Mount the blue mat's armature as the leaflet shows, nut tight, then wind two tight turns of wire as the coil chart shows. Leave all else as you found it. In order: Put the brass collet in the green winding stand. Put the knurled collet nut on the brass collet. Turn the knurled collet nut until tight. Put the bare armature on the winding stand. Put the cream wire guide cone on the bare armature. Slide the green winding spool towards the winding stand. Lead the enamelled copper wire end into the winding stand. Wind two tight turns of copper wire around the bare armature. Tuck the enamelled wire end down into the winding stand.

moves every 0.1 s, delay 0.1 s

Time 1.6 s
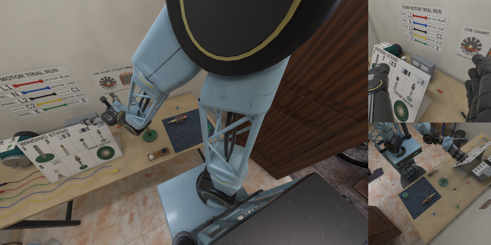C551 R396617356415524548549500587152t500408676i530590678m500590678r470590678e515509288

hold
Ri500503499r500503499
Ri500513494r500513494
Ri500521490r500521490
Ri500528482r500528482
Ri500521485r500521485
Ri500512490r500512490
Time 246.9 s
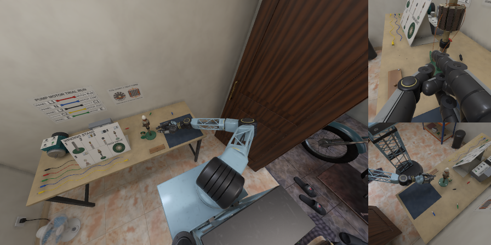C551 R443742409407536495495500600000t500500683i530511689m500499629r470511689e607674372

R478504487m500527559e486502510
R475502493m500522558e481498515
R476501497m500523558e480496516
R481501503m500524558e482497513
R485501507m500518557e485497511
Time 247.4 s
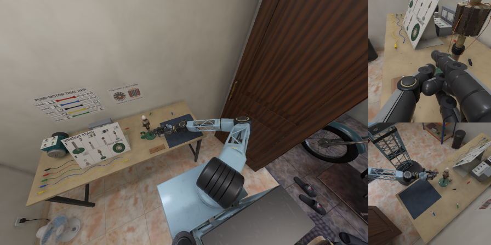C552 R432744404407536494494500600000t500501682i530511689m500499629r470511689e598674378

R488500510t500536480m500521558e485496511
R488500511t500537479m500520558e486496510
R488499511t500541476m500518557e487497509
R489499511t500542477m500525560e486496509
R489500511500500500500t500540479m500519559e487497508
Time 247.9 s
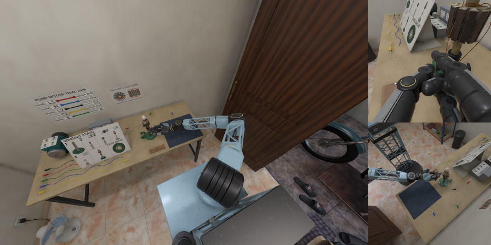C552 R425744409407536494494500600000t500500682i530511689m500498629r470511689e590671383

R489500511t500542478m500518559e487497508
R492500507t500544477m500519559e491497506
Rm500518559
Rt500547475m500511557
Rt500547476m500514558
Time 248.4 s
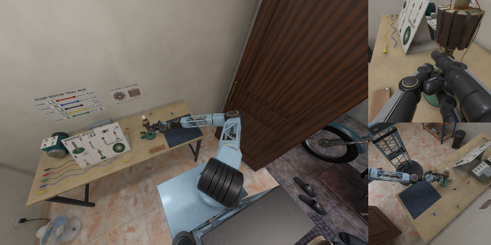C552 R422744413407536494494500600000t500495685i530511689m500500630r470511689e586670386

Rt500549475m500512558
Rt500548475m500511557
Rt500549476m500519558
R501499500m500513557
hold
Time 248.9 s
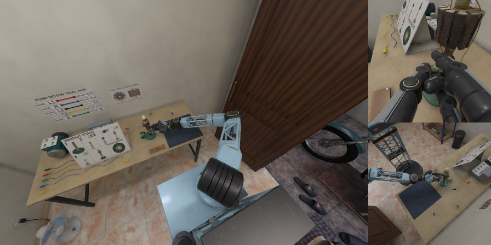C552 R422744413407536494494500600000t500490687i530511689m500500632r470511689e586670385

Rt500552475m500517557
Rt500553475m500509555
Rm500511555
R501500501t500554476m500514554
R504500504t500555475m500508553
R507500507t500554476m500512554
R507499508t500554475m500513553
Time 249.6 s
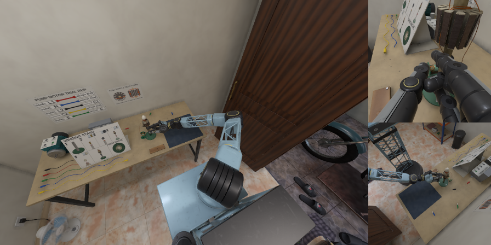C552 R423744414407536494494500600000t500488687i530511689m500501635r470511689e587670385

R506499508500499499500t500553476m500510553
R505499510500496497500t500554475m500511553
R504499512501494495500t500552476m500510553
R503498514501493494500t500553475m500509552
R502498512500494495500t500552476m500511553
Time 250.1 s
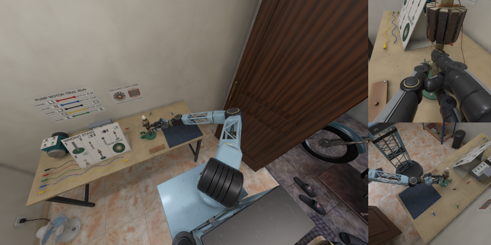C552 R426744419409540489488500599000t500489687i530511689m500501635r470511689e583661390

R501498506t500553475m500512554
R500499501500499499500t500553476m500509552
Rt500553475m500518555
Rt500553476m500512554
Rt500553475m500514554
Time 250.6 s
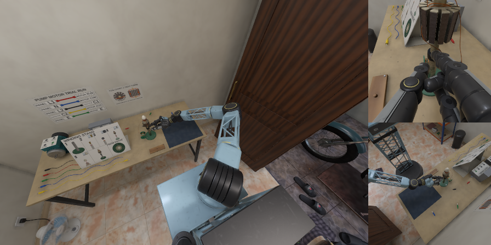C551 R426743422411544485483500599000t500488687i530511689m500501635r470511689e581658392

Rt500553476m500517554
R502501500t500554475m500512554
R506503500t500553476m500513553
R510505499t500553475m500517554
R512505499t500552476m500508552
R514505500t500554475m500513553
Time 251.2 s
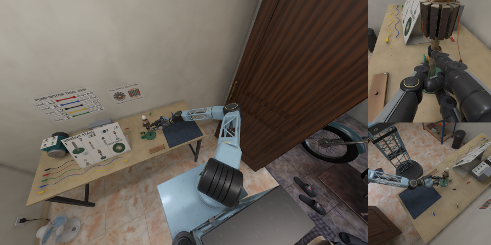C552 R429745421411544485484500599000t500488687i530511689m500501635r470511689e584659390

R518502502t500553476m500514553
R520499504t500553475m500511553
R520495508t500552476m500512553
R516491512t500553475m500514553
R508485517500500501500t500553476m500508552
